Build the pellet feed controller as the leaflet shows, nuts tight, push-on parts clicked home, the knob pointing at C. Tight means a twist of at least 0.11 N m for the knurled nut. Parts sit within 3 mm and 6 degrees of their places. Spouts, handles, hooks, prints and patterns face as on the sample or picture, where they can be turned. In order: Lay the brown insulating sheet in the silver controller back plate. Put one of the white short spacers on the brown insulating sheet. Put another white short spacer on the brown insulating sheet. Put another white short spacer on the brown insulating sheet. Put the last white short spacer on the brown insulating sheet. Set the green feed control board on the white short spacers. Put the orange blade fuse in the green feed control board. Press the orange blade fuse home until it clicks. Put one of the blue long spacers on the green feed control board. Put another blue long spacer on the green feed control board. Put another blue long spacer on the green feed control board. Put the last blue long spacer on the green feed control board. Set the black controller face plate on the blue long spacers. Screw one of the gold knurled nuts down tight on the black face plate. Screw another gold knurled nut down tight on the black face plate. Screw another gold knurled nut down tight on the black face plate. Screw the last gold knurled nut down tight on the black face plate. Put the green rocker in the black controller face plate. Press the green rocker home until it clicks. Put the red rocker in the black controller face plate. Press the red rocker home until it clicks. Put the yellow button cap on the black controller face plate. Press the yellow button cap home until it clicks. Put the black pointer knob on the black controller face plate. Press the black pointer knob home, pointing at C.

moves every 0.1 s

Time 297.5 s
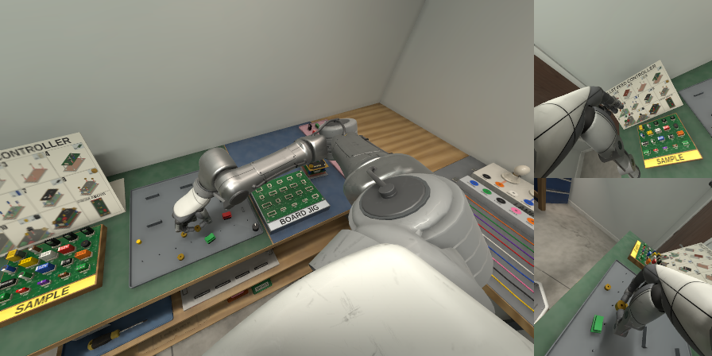C549 R450636319500600501410500456005t517536622i518565624m507549568r489546561e555582360 L351554274500600500563500423104t509510633i525388635m506387635r489387631e355553181 E461548

R546500531499483500500t500507498
R545500531499484500500t500507498
R546500531499484499500t500507498
R546500531500483499500t500507498
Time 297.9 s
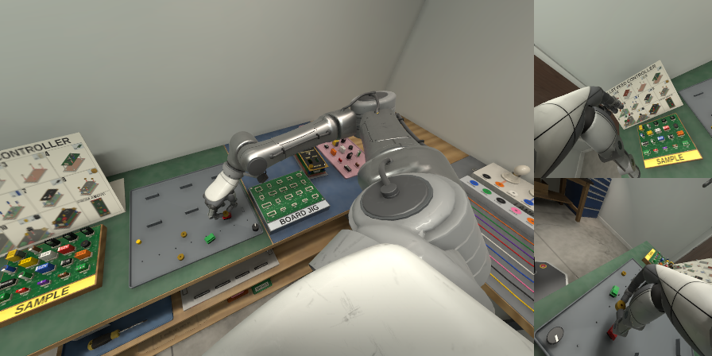C549 R469636332499600500424500435005t517536622i518565624m507549568r489546561e571565361 L351554274500600500563500423104t509510633i525388635m506387635r489387631e355553181 E461548

R545499531500483499500t500507498
R545499530500483499500t500507498
R545499530499483499500t500507498
R545500530499483499500t500507498e514486495
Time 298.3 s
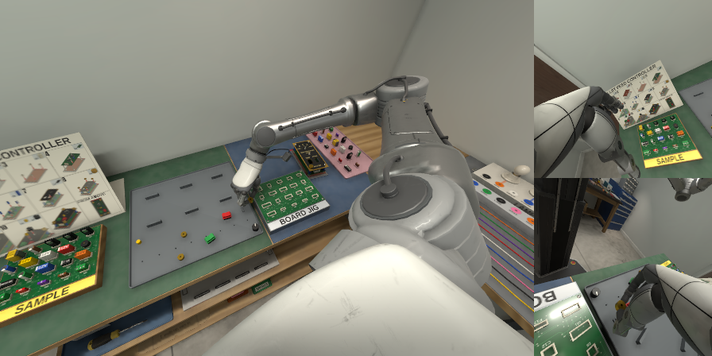C549 R488636345499600500443500418005t517536622i518565624m507549568r489546561e582556358 L351554274500600500563500423104t509510633i525388635m506387635r489387631e355553181 E461548

R545500530500483499500t500507498
R545500530500483499500t500507498
R545500530500483499500t500507497
R545500531500483499500t500507497
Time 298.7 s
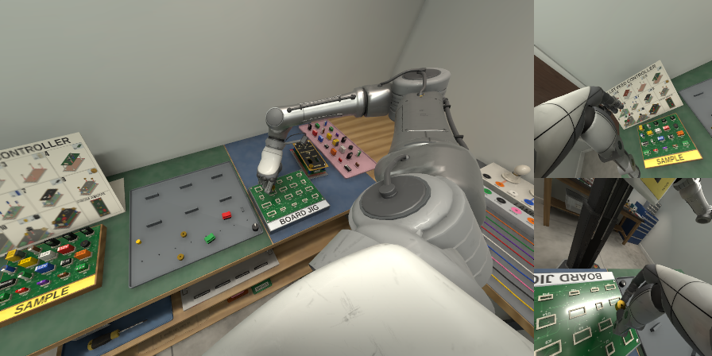C549 R507636358499600500465499406005t517536622i518565624m507549568r489546561e587551355 L351554274500600500563500423104t509510633i525388635m506387635r489387631e355553181 E461548

R545500531500483498500t499507498
R546500530500484498500t499507498e503495499
R546500530501484499500t499507498
R545500530501483499500t499507498
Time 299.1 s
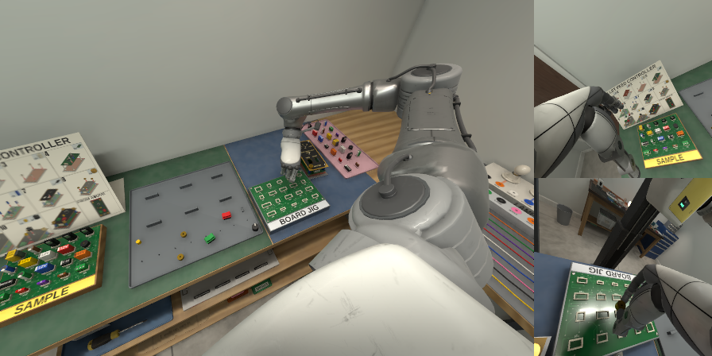C549 R526636371499600500489500401005t517536622i518565624m507549568r489546561e590549353 L351554274500600500563500423104t509510633i525388635m506387635r489387631e355553181 E461548

R546500530501483499500t499507498
R545499530501483499500t499507498
R546499530501483498500t499507498
R544500529500483498500t499507498e496500503
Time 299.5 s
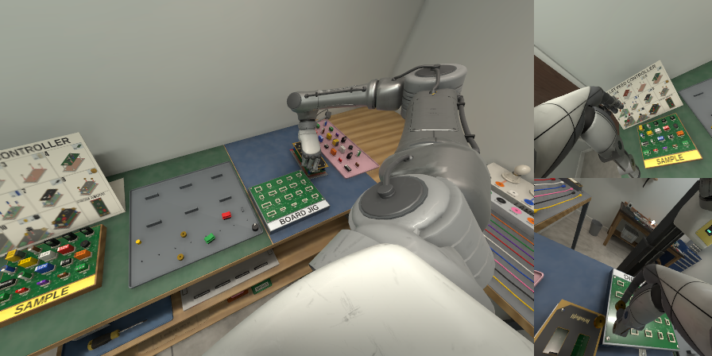C549 R545636384499600500514500401005t517536622i518565624m507549568r489546561e591549353 L351554274500600500563500423104t509510633i525388635m506387635r489387631e354553181 E461548

R542501527500485499500t499507498e495499504
R536502523501487499500t499507498e497501504
R527507517501490499500t499507498
R518509510501493499500t499507498
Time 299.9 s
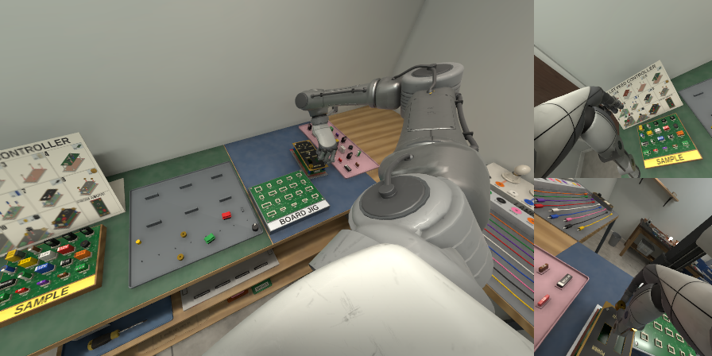C549 R559637394499600499533499406005t517536622i518565624m507549568r489546561e590549353 L351554274500600500563500423104t509510633i525388635m506387635r489387631e354553181 E461548

R509507504t499507498
Rt499506498m500500499
R500499499501500499500t499504499i501495499
Rt499503499i501497499m500499501r500500501
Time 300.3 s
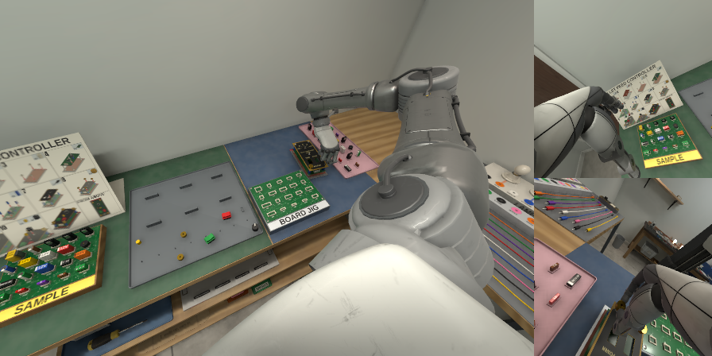C549 R562639395500600500536500407005t517535622i518565624m507549568r489546561e590550353 L351554274500600500563500423104t509510633i525388635m506387635r489387631e354553181 E461548

R500500499t499503499m500499503r500499502
R500503499t499503499
R500505499t499503499m500500503r500499502
R500505499t499503499
